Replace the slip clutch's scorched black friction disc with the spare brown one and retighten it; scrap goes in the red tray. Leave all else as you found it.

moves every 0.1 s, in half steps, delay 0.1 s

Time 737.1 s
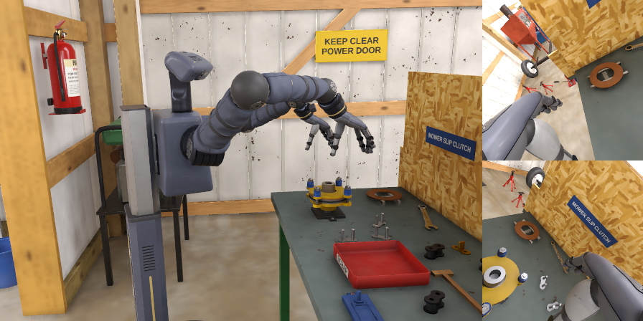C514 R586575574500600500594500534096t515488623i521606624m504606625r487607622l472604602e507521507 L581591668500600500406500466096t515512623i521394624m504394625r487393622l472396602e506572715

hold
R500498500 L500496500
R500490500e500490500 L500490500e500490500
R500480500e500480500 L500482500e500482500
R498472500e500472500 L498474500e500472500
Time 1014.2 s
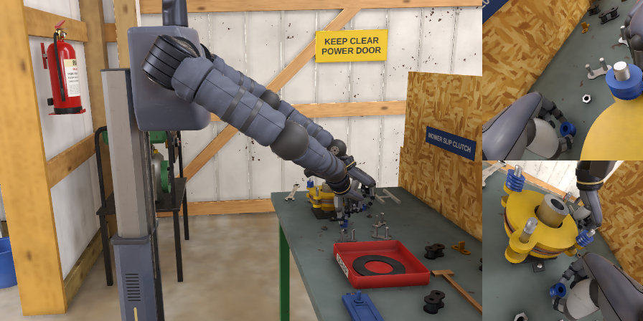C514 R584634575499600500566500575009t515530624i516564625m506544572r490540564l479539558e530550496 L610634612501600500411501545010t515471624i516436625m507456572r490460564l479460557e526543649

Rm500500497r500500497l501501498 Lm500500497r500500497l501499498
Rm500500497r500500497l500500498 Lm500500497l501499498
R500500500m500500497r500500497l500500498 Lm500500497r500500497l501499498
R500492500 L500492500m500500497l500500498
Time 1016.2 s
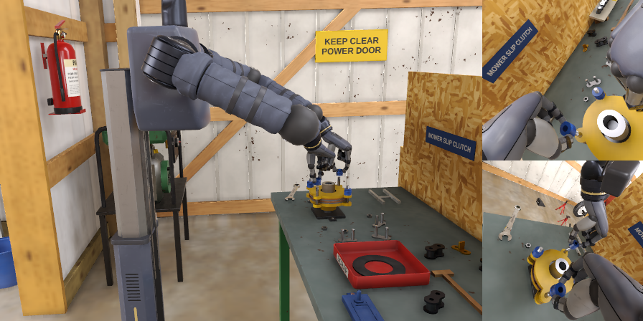C514 R564602590500600500566500575009t515530624i516564625m506545563r490542556l478542551e535541493 L589602618501600500410501544010t515470624i515436625m507454562r490457556l478458551e511523677

hold
hold
hold
L498498500
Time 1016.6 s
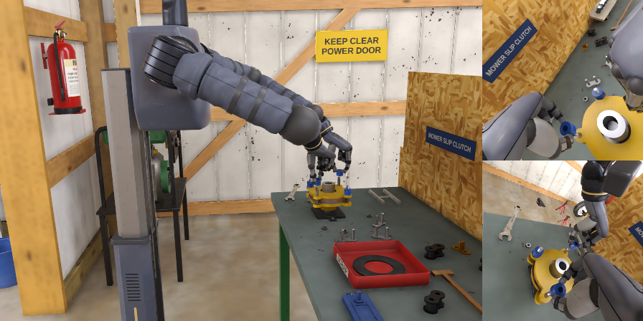C514 R564602590499600500566500575009t515530624i516564625m506545563r490542556l478542551e535541493 L589602618501600500410501544010t515470624i515436625m507454562r490457556l478458551e512522677

hold
hold
hold
L498500500
hold
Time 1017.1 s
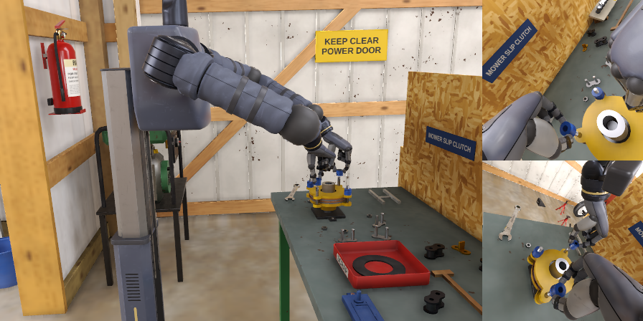C514 R564602590499600500566500575009t515530624i516564625m506545563r490542556l478542551e535541493 L589602618501600500410501545010t515470624i515436625m507454562r490457556l478458551e511522677

R500500500
R500506500 L498506500
R498514500 L498512502
R498518500 L498516502
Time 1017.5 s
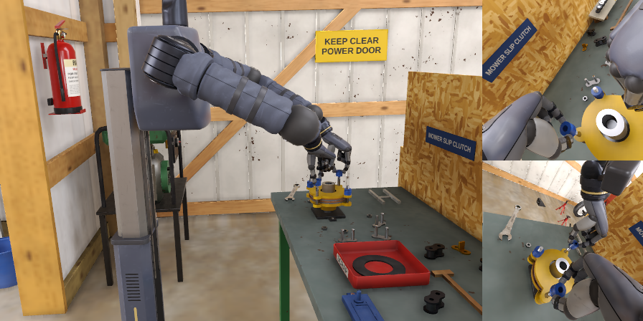C514 R564603590499600500566501575009t515530624i516564625m506545563r490542556l478542551e535541493 L589603618501600500410501544010t515470624i515436625m507454562r490457556l478458551e511523677

R500518500 L500518500
R500522500 L500524500
R500528498 L500528500
R500528498 L500528500
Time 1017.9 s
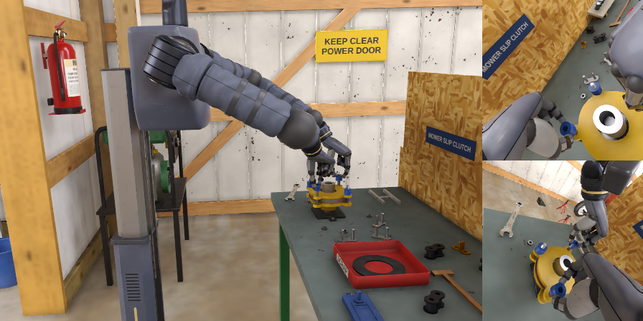C514 R564607590499600500566501575009t515530624i516564625m506545563r490542556l478542551e534543494 L589607618501600500410500544010t515470624i515436625m507454562r490457556l478458551e512525676

R500524500 L500522500
L500512500
R498504500
hold
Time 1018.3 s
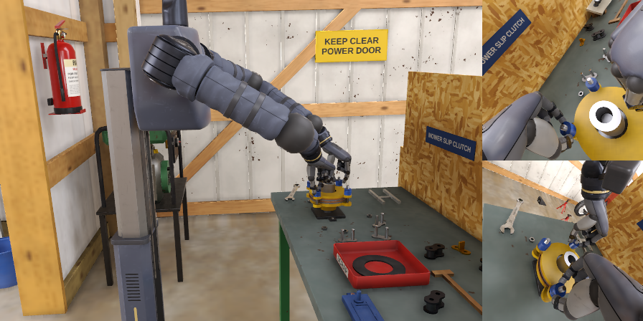C514 R564612590499600500566501575009t515530624i516564625m506545563r490542556l478542551e533546494 L589612618501600500410501545010t515470624i515436625m507454562r490457556l478458551e512527675

hold
Rt501506498i501495499 Lt502494499i501506499
R500498500t500502500i500498500 L500498500t500498500i500502500
R500496500t500499500i500501500 L498496500t500501500i500499500
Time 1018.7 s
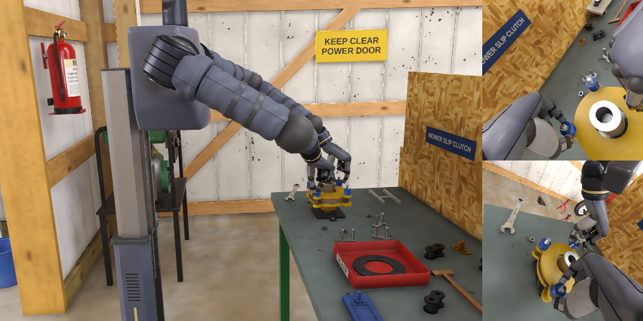C514 R564612590499600500566500575010t515530624i516564625m506545563r490542556l478542551e532546494 L589612618501600500410501545010t516470624i516435625m507454562r490457556l478458551e512527675

R500494500t500497500i500502500 L498494500t500502500i500498500
R500488498t500497500i500503500 L500488500t500503500i500497500
R500480498t500496500i500504500 L500480498t500504500i500496500
R500468500t500494500i500505500m500499505r500500503l500498504 L500468498t500507500i500495500m500501505r500502504l500501502
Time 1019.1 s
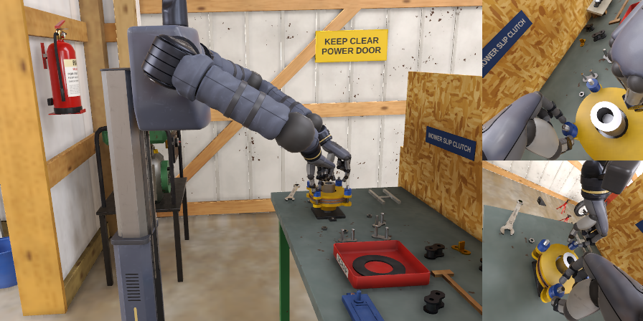C514 R564611590499600500566500575013t515527624i515566625m506545563r490542556l478542551e533545494 L589611619501600500410501544014t515472625i515433626m507454562r490457556l478458551e512526676

R500458500m500498507r500499504l500499503 L500458500i500496500m500501506r500501504l500502505
R500454500t500496500i500503500m500498508r500498507l501498506e515472495 L498456500m500500506r500502507l500501504
R500458500m500500506r500500504l501500503 L498460498m499500506
R500474500r500500504l500500503 L500476500i500499500m499501505r500500503l500500502
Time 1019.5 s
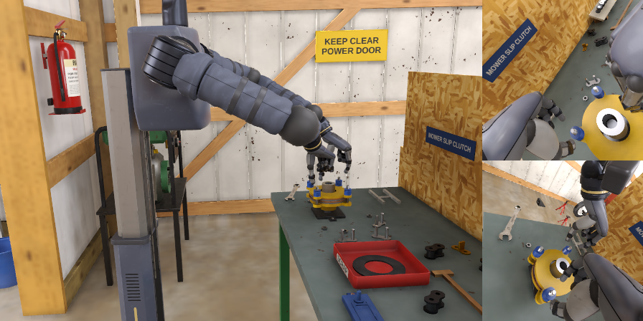C514 R564601590500600500566500575021t515522624i515572625m506543571r490541561l478540556e535541493 L588602618501600500410501545022t515479625i515428626m507455569r490459562l478460555e511523678

Rm500501502r500500502l500500502 Lm500501504r500500502
Rr500500502 L500498500m500500502r500500502
Rm500500501r500500502 Lm500500502l500500502
Rl501500501 L500500498m500500501
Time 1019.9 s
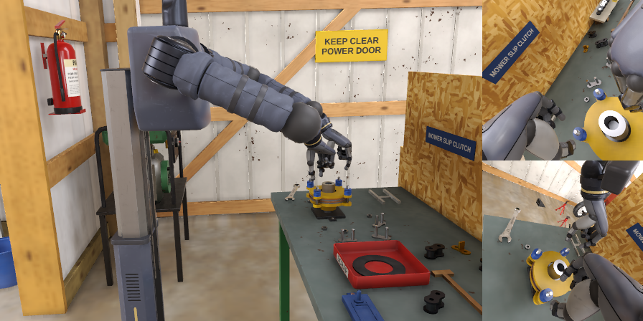C514 R564599590499600500566500575022t515521624i515572625m506544573r490541564l478540558e536539492 L589599619501600500410501544023t515479625i515427626m506456573r490459565l478460557e510522678

Rr500499501 Lt499504501i499495501r500500501l501500501
Rl501500501 Lt499513501i499485501l501500501
Lt500524500i500478500
Lt501527498i501474497l500501501
Lt501521497i501481497
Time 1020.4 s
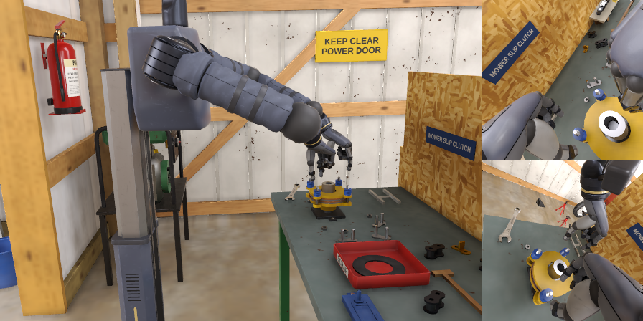C514 R564599590499600500566500575022t515521624i515572625m506543574r490540566l479539559e536539492 L589599618501600500410501544042t514491626i514413627m506456574r490459566l479460559e510522678

hold
hold
hold
hold
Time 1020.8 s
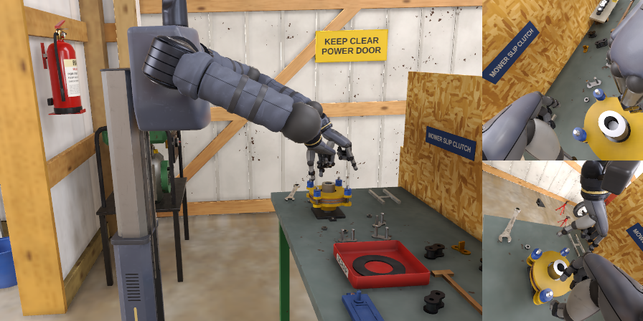C514 R564599590499600500566500575022t515521624i515572625m506543574r490540566l479539559e536539492 L589599618501600500410501544071t515511623i515394624m506456574r490459566l478461560e510522678

Ri499501500
Rt500496501i499506501
Rt500485502i499517502
Rt500476501i500523501
Rt501475498i501522498
Rt501481497i501517497
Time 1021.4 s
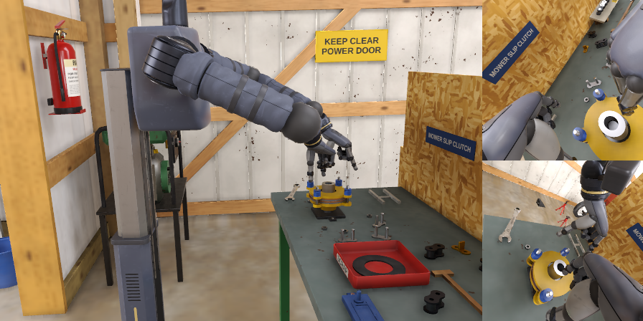C514 R564599590499600500566500575044t515507626i514589627m506544574r490540566l479539559e536539492 L589599618501600500410501545072t515512623i515394624m506456574r490459566l478461560e510522678

Rt500489497
hold
hold
hold
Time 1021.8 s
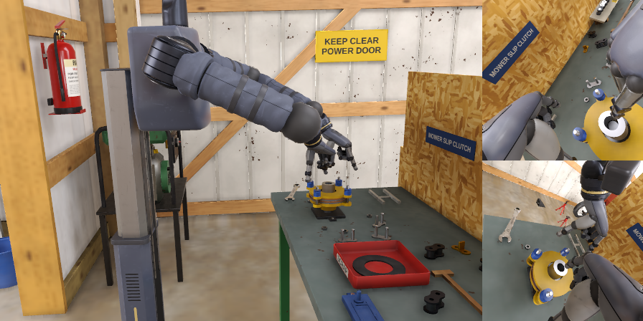C514 R564599590499600500566500575071t515488623i515605624m506544574r490540566l479539559e536539492 L589599618501600500410501545072t515512623i515394624m506456574r490459566l478461560e510522678

hold
R504502479t500511502i500488502 L517502482t500489502i500506502e521498485
R507506456t500516501i499482497 L537504462t500484501i500512502
R511512434t500516498i500484496 L555508440t500484497i500512501
R511518426t500511493i500487486 L566510427t500488492i500512497
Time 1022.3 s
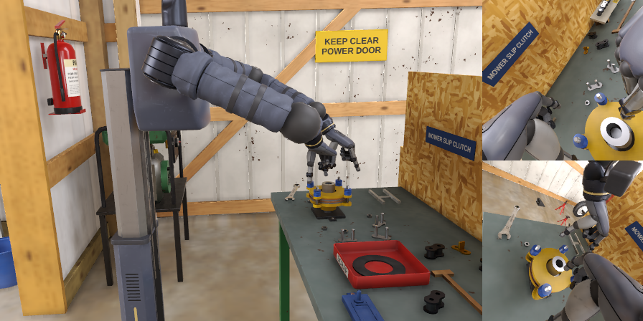C514 R564600586500600500566500575057t515497624i515594625m506544574r490540566l479539559e535539488 L592600615501600500410501545060t515503624i515400626m506456574r490459566l478461560e515522675

R509530435t501511486i502488486 L570510422t500488485i499510491
R506546450t501510485i501489489 L566514427t500490486i500513483
R502564469t501512489i501490495e485520485 L547544449t501488490i501511485
R501574485t500507496i499501500 L525576474t501490495i501510491
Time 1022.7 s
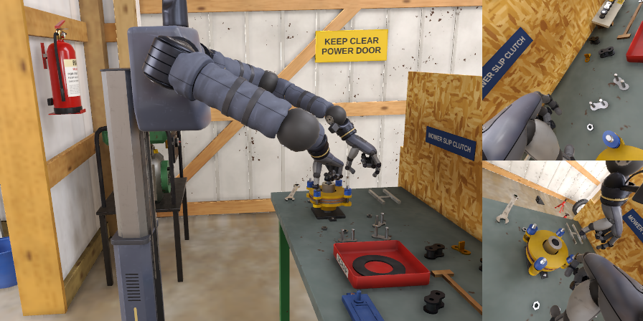C514 R566605573499600500566500575034t516511615i516578610m506544574r490540566l479539559e532541477 L605602600500600500411500545037t516488614i515415620m506456574r490459566l478461560e528527659

R501576496t500504498i500499499m500500499r500500499l500500499 L511596494t501495498i500502500e510546451
R500574500t500502499i500497500m500500501r500500501l500499500 L504596499t500496499i500500499m500500499r500500499l501500499e503546456
R498562500t501503499 L500580500t500501500i501504499m500500501r500501500l501500500e500540463
R498548498m500500501r500500501l500500501 L498558500t500499500i501506499m500500501
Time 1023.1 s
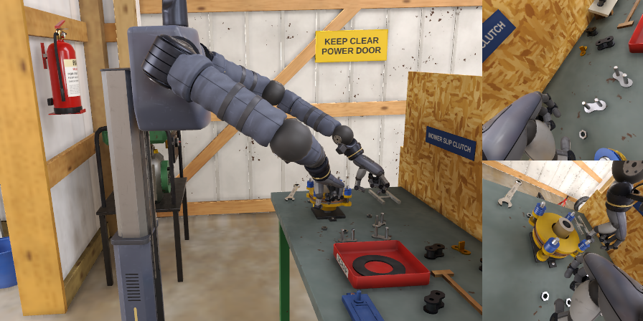C514 R567621570499600500566501575024t516520607i516574608m506544574r490540565l479539559e528548479 L611619595500600500410500545022t517478606i516425609m506456574r490459566l478461560e531536647

R500524498t500503500 L500530500r500500501
Rt500501500 L500510500i500501500m500500499
Ri501497499m500500499r500500499l501500499 Lt500496499i500503499m500500497r500499498l500499498
R498500500t500501500i500499500l501500500 L498500502t500501500i500501500m500500499r499500500l500499500
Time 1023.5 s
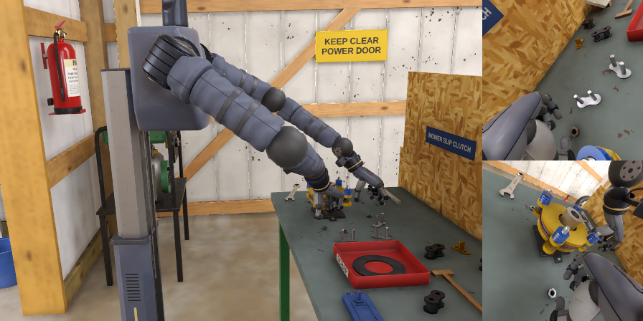C514 R567629570499600500566500575018t517523606i517570608m506543575r490540566l478539560e527551481 L611629594500600500410500545019t517477606i517430608m506456575r490460566l479461559e531541643

Lt500499500i500504499m500500499r500500499l500500499
R500500500 Lt501501501i500499501m500500502r500500501l500501501
R500502500500506500500i500501500 L500504500500498500500i500499500m500500501
R500508498500516500500 L500514500500492500500l500500501
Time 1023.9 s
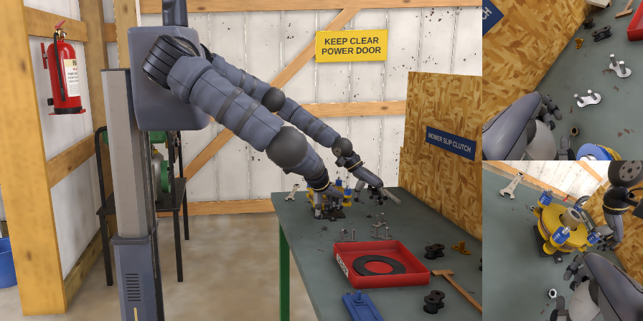C514 R567630570499600500566500575017t517524606i517569608m506544574r490540566l479539559e527551481 L611629595501600500410501545016t517475606i517433607m506456573r490460565l479461559e531541643

R500514498500524500500 L500522498500488500500
R502518498500532500500 L502526498500488500500
R501524496500534500500 L502528500500490500500
R499530496500530500500 L500528500500492500500
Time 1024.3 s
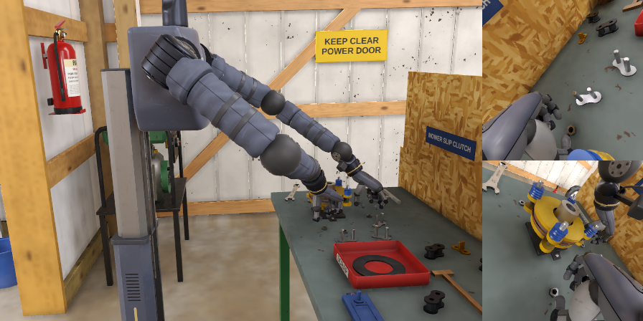C514 R567632569499600500578501563017t517525606i517569608m506544574r490540566l479539559e523557482 L611634595500600500407500538017t517476607i517431607m506456574r490460566l479461560e531544640

R500530498500520498500 L500524500500494500500
R500528500e491512516 L500520500
R500522500500502500500 L502512500
hold
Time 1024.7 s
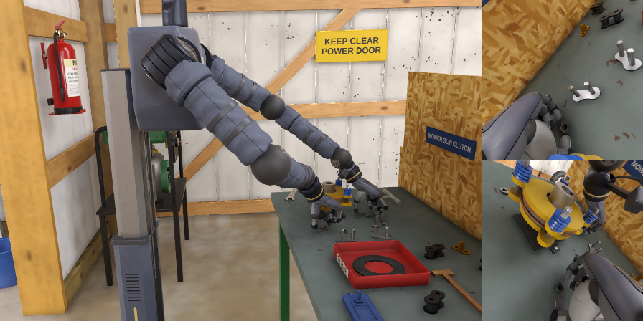C514 R567639569499600500587500550017t517525606i517569608m506544574r490540566l479539559e518562486 L611639595500600500406500534017t517476607i517431607m506456574r490460566l479461560e530547636

hold
hold
hold
Rt501504500i501496500 Lt500496500i500504501
Rt501505500i501495500 Lt500495500
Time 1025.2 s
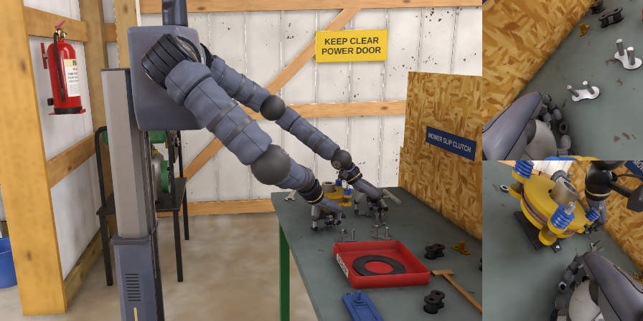C514 R567640569499600500587501550017t517525606i517569608m506544574r490540566l479539559e518562486 L611640595500600500406500534017t517476607i517431607m506456574r490460566l479461560e530547635

Ri501495500 Li501505500
Ri500495500 Lt500497500i501506500
Ri500495500 Li501506500
Rt500501500i500495500 Lt500498500i500505500
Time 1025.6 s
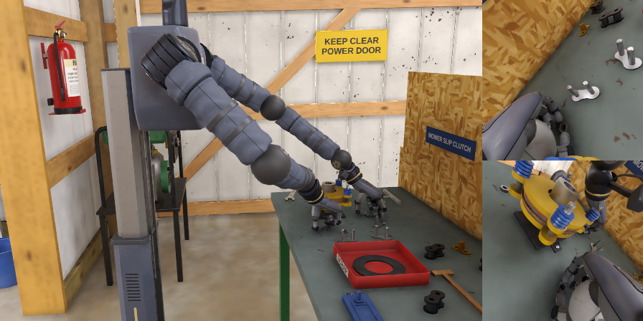C514 R567640569499600500587501550009t517529606i518564608m506543574r490540566l479539559e518562486 L611640595500600500406500534010t518471607i518436608m506456574r490460566l479461560e530547635

Rt500503500i501495500m500500501 Lt500498500i500506500
Rt500504500i501495500 Lt500497500i501506500
Rt500500499i500499500 L498502500t500500499i500502499
Rt500502498i500497498m500500498r500500499l500500499 Lt501497498i501503497m500500498r500500498l500500498
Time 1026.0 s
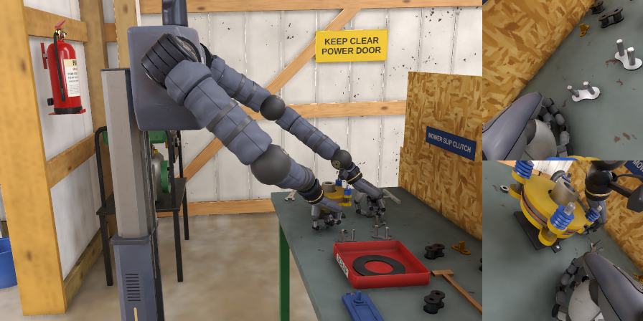C514 R567640569499600500587500550005t517531607i518559609m507543574r490540566l479539559e518562486 L611640595500600500406500534006t517470607i518442609m506456574r490460566l479461560e530547636

Rt500503498i500496497m500500497r500500497l500500497 Lm500500497r500500497l501500497
Rt501505499m500500497 Lt500495498i501505497m500500497
Ri501495498m500500497r500500497l501500497 Lm500500497r500500497l501499497
Rt500503498m500500497r500500497l501501498 Lm500500497r500500497
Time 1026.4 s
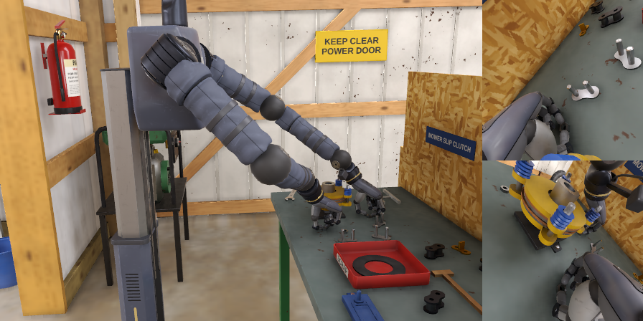C514 R567640569499600500587500550005t518532606i518560608m507543572r490540563l479539557e518562486 L611640595500600500406500534005t518468607i518441608m506456571r490460563l479461557e530547636

Rm500500497l501501498 L502502500
R500502500i501494497m500500497r500500497l500500498 Lt500497498m500500497r500500497l500500498
Rm500500497l500500498
R500500500 L500500500m500500497r500499498l500499498
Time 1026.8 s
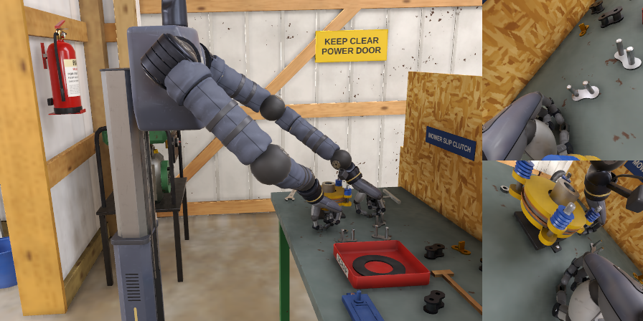C514 R567640569499600500587500550004t518532606i518560609m507544568r490540560l479540554e518562486 L611640595500600500406500534005t518468607i518441608m506456568r490460560l479460554e530547635

R500486500t500503499m500501498r500501498l500501499 L500488500
R502464500 L500472500
R502438500 L502450500m500499499r499499499
R500418500t500503498m500500499r500502499l500501499 L500432500
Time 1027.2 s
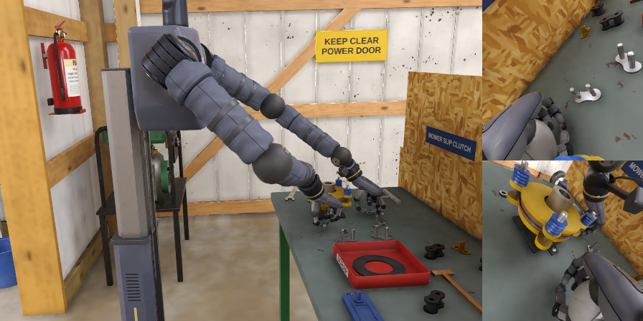C514 R567636569499600500587500550005t518532607i518559609m507544565r490541558l478541553e519561485 L611637595500600500406500534005t518468607i518441608m506456565r490459559l479459553e530546638

R500406500e526464476 L498422500
R500404500e528460480 L498418500
R499410504498492500500e527460484 L498418500500500500500
R498420511498482500500e528460488 L495420505
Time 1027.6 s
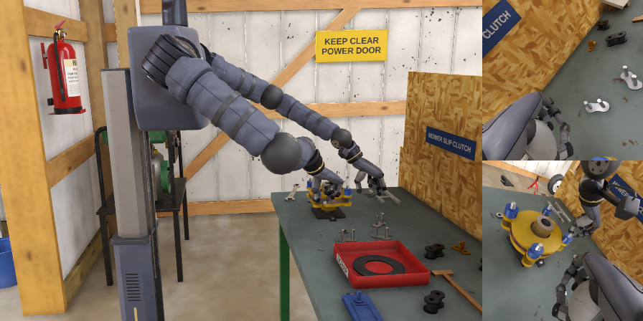C514 R567614569500600500586500550005t518532607i518559609m507544565r490542557l478542552e524554479 L611619595501600500406501534005t518468607i518441608m506455565r490458558l478459553e530538647

R497444527500472500500e527464503 L483430516500498500500
R495468546500464502500 L471444528
R494486550500462502500 L458466543500496500500
R495496546500462500500 L449484558
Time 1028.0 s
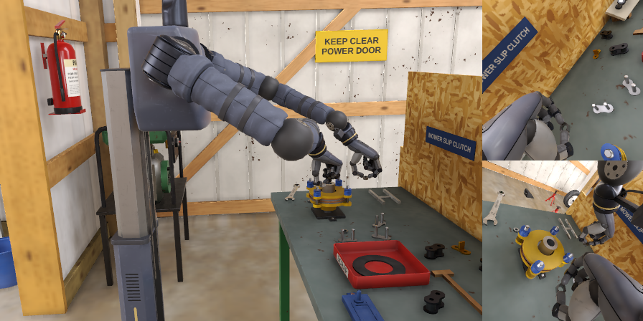C514 R566604574499600500575501566005t518532607i518559609m507544565r490542557l478542552e530547480 L607606598501600500405501533005t518468607i518441608m506455565r490458558l478459553e528531658

R494500542502462500500 L443496561498496502500e451484561
R494500540502462500500 L443500559498494502500e452484555
R496504538500462500500 L444506557500494502500e451488549
R496508538500466500500 L451510549500496500500
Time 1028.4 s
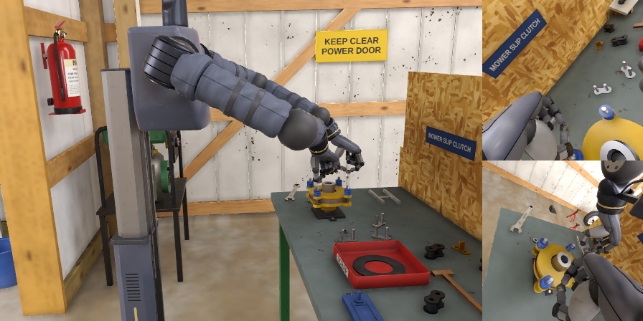C514 R565604585499600500550501587005t518532607i518559609m507544565r490542557l478542552e534542486 L594604612501600500404501528005t518468607i518441608m506455565r490458558l478459553e517528671

R497520525502478500500 L470522531500498500500
R498532511502488500500 L488532513
R500524500 L498524502
L502508498
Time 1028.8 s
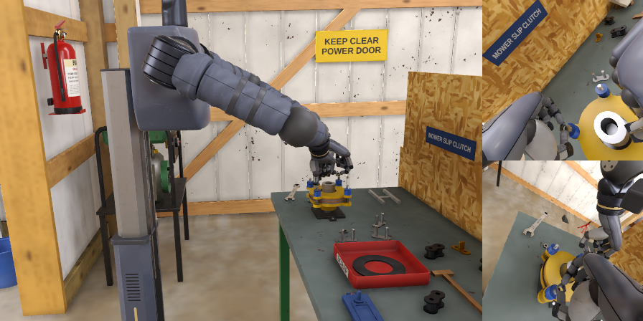C514 R564608590499600500537500593005t518532607i518559609m507544565r490542557l478542552e535542492 L588608618501600500404501527005t518468607i518441608m506455565r490458558l478459553e511528676

R500500498
hold
hold
hold
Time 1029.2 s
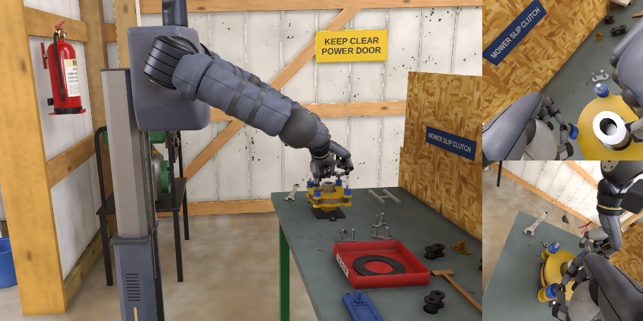C514 R565609590499600500536500593005t518532607i518559608m507544565r490542557l478542552e534542492 L588609618501600500404501527005t518468607i518441608m506455565r490458558l478459553e511529676

R502504502 L502504500
R502508502 L502508500
R500510500 L500510500
R500510500 L500512500
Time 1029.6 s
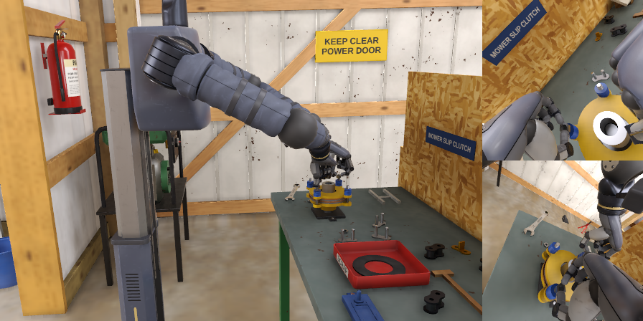C514 R565610590499600500536500593005t518532607i518559609m507544565r490542557l478542552e534543493 L589610618501600500404501527005t518468607i518441608m506455565r490458558l478459553e511529675

R500510500 L498512500r500499499l500500499
R500512498 L498512498
L498514498
hold
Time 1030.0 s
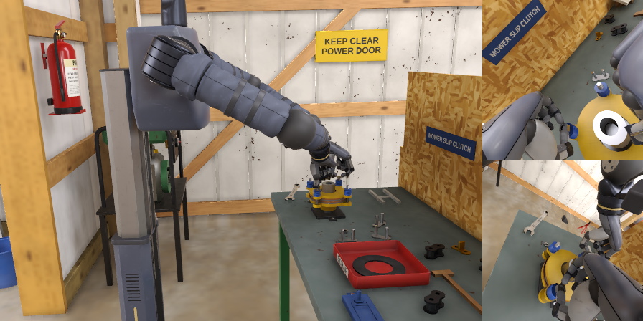C514 R565611590500600501537499593005t518532607i518559608m507544565r490542557l478542552e534543493 L589611618501600500404501527005t518468606i518440608m506455565r490458557l478459552e511530675

Li501506498
hold
Ri501496499 Li501505499
Rt500501500i500499500 L498510500t500499500i500502500
R500508500t500499500i500501500 Lt500501500i500499500
Rt500497501i500502500 L498508500t500503500i500498500
R500500498t500496500i500504500 L498502500t500504501i500496500
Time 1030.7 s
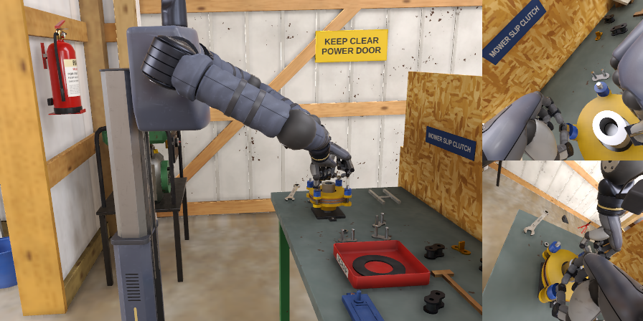C514 R565611590500600501537500593005t518532607i518560608m507544565r490542557l478542552e534543493 L589611618501600500404501527006t518468607i518440608m506455565r490457557l478459552e511530675

R500476498498502500500t500495501i499505500 L496478501t500505500i500496500
R503454493500506500500t499494501i498508500m500499504r500499504l500500502e512474487 L491454506500506500500t499505501i499492500m500501504r500500502l500500502
R517460472500518500500t499496500i499506500m500500506l501498505 L470458523500518500500t499504500i499494500m500501507r500503504l500501503
R530478449500528500500t499498499m500499507l500499504 L447476540500528500500t499502500m500501507r500502506
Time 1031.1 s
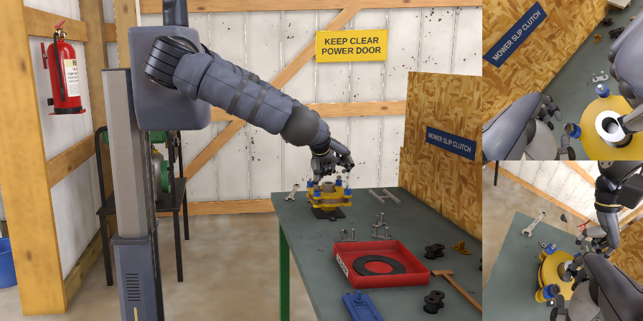C514 R566605589500600500540500592015t517525608i517567608m507544567r490542559l478541553e535541492 L588605619501600500405501531015t518475607i518433608m506456567r490458558l478459553e510527677

R537492441500534500500m500500505r500500502 L436492548500532500500m500500505r500501505l501502504
R537498441500536500500m500500504r500500502l500500502 L435500550500534500500t500500499m500500503
R535500442500536500500 L435502552500536500500r500500502l501501503
R537500441500536500500r500500502 L438508548500534502500r500500502
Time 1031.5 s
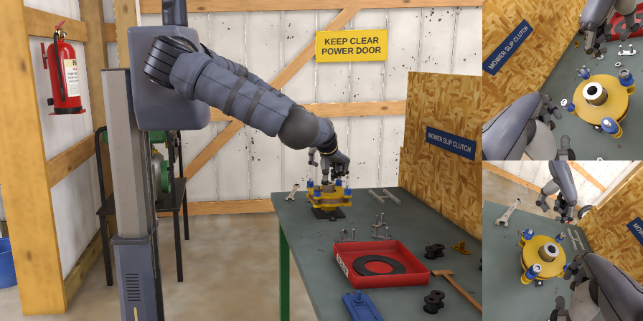C514 R572604578499600500559500580017t517524607i517569608m507543573r490541562l478540556e533541483 L575604629501600500413501550017t517476607i517431608m506457573r490459564l479461557e499519686

R537502441500536500500r500500502l500500501 L458540533500524500500m500500501l500500502
R535510442498534500500l500500501 L477576519500516500500e514518491
R528542457498526500500 L491594506e533532481
R517576476500516500500r500499501e485530507 L502594502
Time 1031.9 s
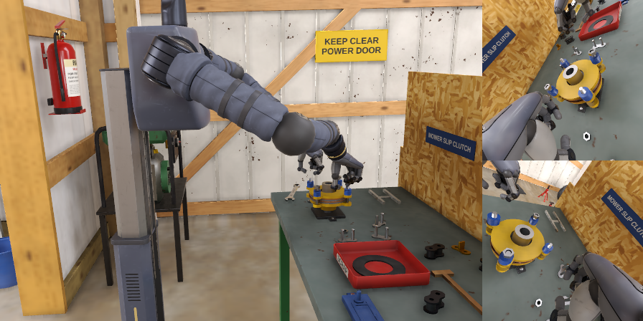C514 R581605564499600500580500560017t517524607i517569608m507544574r490541565l478540558e530543476 L565615637501600500425501566017t517476606i517431608m506457574r490459566l478461559e494518688

R504594491l501499501e483536518 L500580500
R500592498e483538524 L500556500
R496578501r500500501e483534526 L498530500
R498556498e488524521
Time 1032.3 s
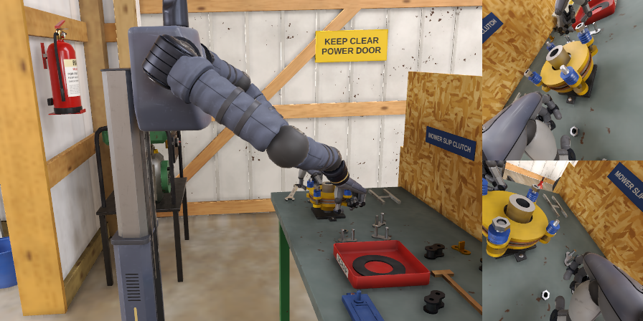C514 R582625562499600500583501556017t517524607i517569608m507544574r490540565l479539559e527550479 L566630636500600500425500566017t517476606i517431608m506457574r490459566l478461559e500526683

R498528500
hold
hold
hold
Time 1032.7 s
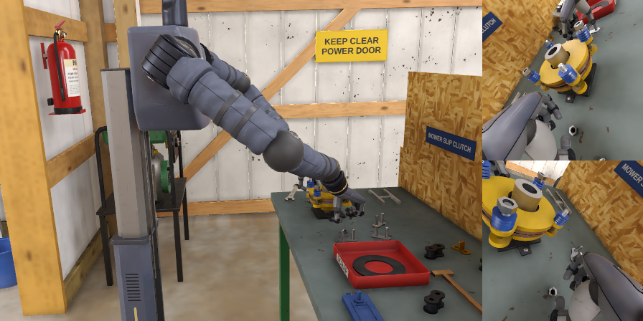C514 R582630562499600500583501556017t517524607i517569608m507544574r490541566l479539560e525554482 L566631637501600500425500566017t517476606i517431608m506457574r490459566l478461559e500527683

hold
hold
R502500498500502500500
R502498498
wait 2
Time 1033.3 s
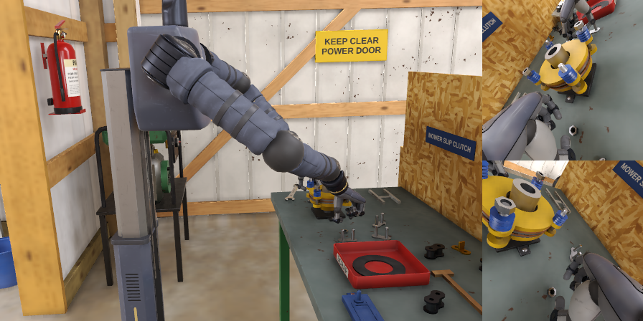C514 R582630561499600500583500555017t517524607i517569608m507544574r490541566l479539560e525554482 L566631637501600500425500566017t517476606i517431608m506457574r490459566l478461559e500527683

R500500500
hold
R500506500500504500500 L500510500
R500516498500514500500 L502526498
R498530498500520500500 L501536496
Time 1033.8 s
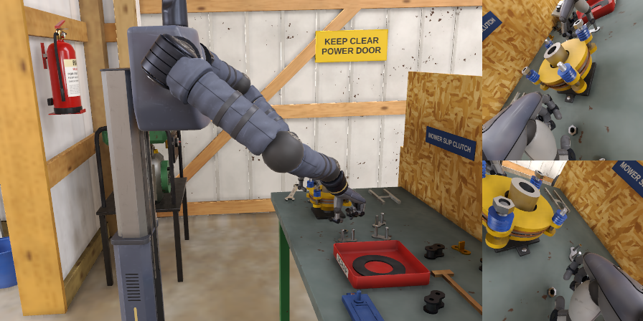C514 R582631561499600500585500553017t517524607i517569608m507544574r490541566l479539560e525554482 L566632636501600500425500566017t517476606i517431608m506457574r490459566l478461559e500528683

R498540500500520500500 L500538498
R498540500500514500500 L500534500
R498532498 L500524502
R500520498500502498500 L500514500
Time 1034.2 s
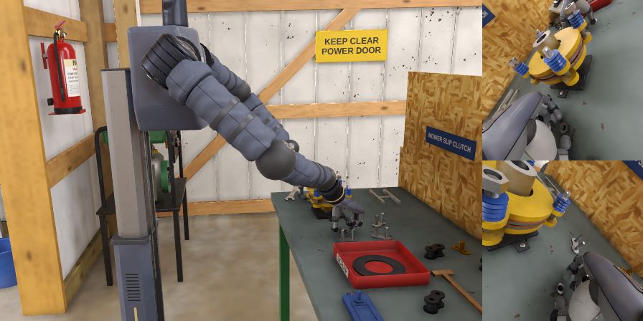C514 R582639561499600500591501542017t517524607i517569608m507544574r490541566l479539560e521559487 L566640636501600500425500566017t517476606i517431608m506457574r490459566l478461559e500535680

hold
hold
hold
Rt501504500i501496500 Lt500496500i500504500
Rt501505500i501495500 Lt500495500
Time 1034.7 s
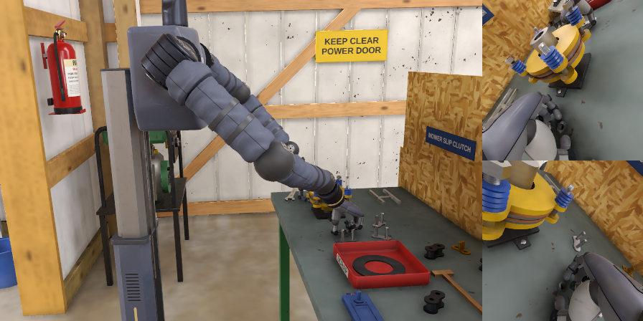C514 R582641561500600500591500542017t517524607i517569608m507544574r490541566l479539560e520561488 L566641636501600500425500566017t517476606i517431607m506457574r490459566l478461559e500537679

Ri500495500 Li500504500
Rt500503500i500495500 Li500504500
Ri500495500 Lt500498500i500504500
Rt500502500i501495500 Li500504500
